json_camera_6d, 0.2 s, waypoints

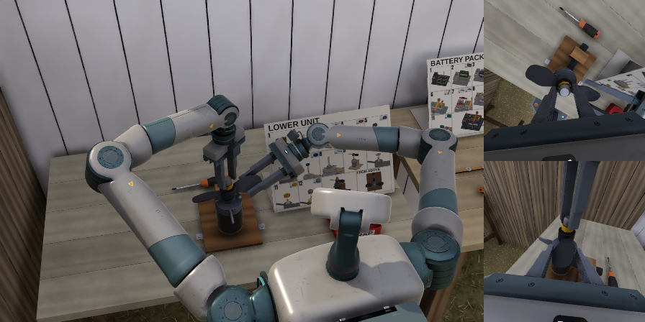R 18 73 1712, -82 57 6, -40 -63 67, 54. L -44 55 1659, 3 71 70, 61 -57 55, 39. Camera 2287, -3 -71 -70
{"right": {"position": [0.018, 0.073, 1.712], "rotation": [-0.418, -0.522, -0.744, -0.396, -0.632, 0.666], "gripper": 0.054}, "left": {"position": [-0.044, 0.055, 1.659], "rotation": [-0.791, -0.412, 0.452, 0.611, -0.571, 0.548], "gripper": 0.039}}

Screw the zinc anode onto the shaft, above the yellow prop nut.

{"right": {"position": [0.018, 0.073, 1.712], "rotation": [-0.418, -0.522, -0.743, -0.396, -0.632, 0.666], "gripper": 0.054}, "left": {"position": [-0.044, 0.055, 1.659], "rotation": [-0.793, -0.409, 0.451, 0.608, -0.572, 0.551], "gripper": 0.000}}
